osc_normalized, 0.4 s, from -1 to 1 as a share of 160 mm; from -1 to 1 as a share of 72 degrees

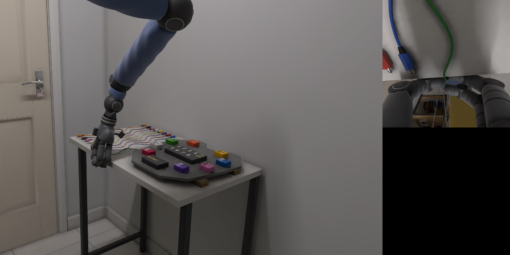R 580 -220 793, -19 19 -96, -55 -83 -6, 0, tips 0 -13 158, 15 14 160, -15 6 157. Base. Camera -452 -1096 1335, 88 39 -27, 42 -91 6

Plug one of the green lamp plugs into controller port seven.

[-0.004, -0.001, 0.038, 0.000, 0.000, 0.000, 1.00, 0.000, -0.007, 0.007, 0.000, 0.000, 0.000, 0.000, 0.000, 0.000, 0.000, 0.000, 0.000]
